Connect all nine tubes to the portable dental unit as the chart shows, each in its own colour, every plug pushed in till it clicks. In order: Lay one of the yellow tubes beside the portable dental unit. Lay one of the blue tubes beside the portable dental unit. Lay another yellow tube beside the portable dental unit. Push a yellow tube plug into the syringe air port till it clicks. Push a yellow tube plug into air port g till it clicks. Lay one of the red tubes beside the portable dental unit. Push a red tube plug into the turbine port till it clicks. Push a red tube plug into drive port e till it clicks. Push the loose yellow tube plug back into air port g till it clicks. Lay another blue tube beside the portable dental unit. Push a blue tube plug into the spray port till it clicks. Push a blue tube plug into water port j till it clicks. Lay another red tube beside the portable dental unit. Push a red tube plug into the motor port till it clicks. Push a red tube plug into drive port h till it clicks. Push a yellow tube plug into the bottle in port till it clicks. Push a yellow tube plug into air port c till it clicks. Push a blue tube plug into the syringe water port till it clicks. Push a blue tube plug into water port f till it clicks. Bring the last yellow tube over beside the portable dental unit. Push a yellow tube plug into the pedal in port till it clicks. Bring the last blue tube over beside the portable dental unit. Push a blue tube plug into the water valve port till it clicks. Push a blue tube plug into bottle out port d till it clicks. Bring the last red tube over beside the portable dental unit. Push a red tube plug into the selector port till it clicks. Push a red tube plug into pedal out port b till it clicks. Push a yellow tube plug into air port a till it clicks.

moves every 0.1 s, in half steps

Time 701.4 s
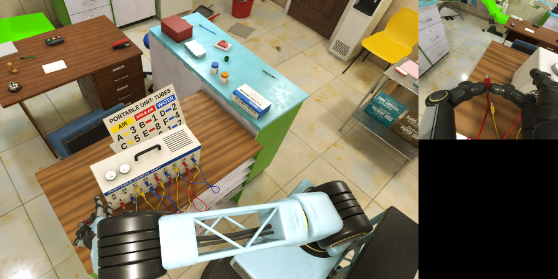C553 R404775343437558551555486583007t500482658i530595676m500512660r470605673e477628283

R573482554493528496500
R580492561494528497500
R583498561496526499500e502482518
R583500558497524497500e500488517
R583504558497526497500e498496520
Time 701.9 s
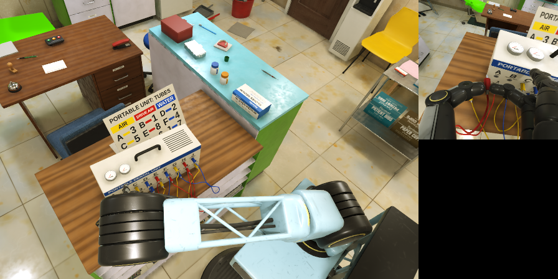C553 R426774359452562562572489568007t500482658i530595676m500512660r470605672e478621289

R582506559499528499500e496500518
R569524552500528497500e492524506
R547550537504526493500e486556486
R520574525507520493500
R499588521504512496500
